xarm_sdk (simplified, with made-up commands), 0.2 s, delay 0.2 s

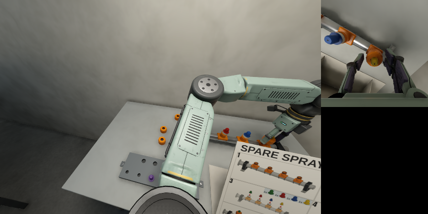R 592 -443 105, 0 0 -100, 45 -89 0, 56. Base. Camera 240 13 534, 75 11 -65, 15 -99 0
arm.set_servo_cartesian([592.2, -443.4, 104.6, 180.0, -0.2, 26.7])
arm.set_gripper_position(399)
base.move(0.0, 0.0, 0.0)

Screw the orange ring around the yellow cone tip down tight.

arm.set_servo_cartesian([592.4, -443.4, 104.5, 180.0, -0.2, 26.8])
arm.set_gripper_position(205)
base.move(-0.2, -0.1, 0.0)
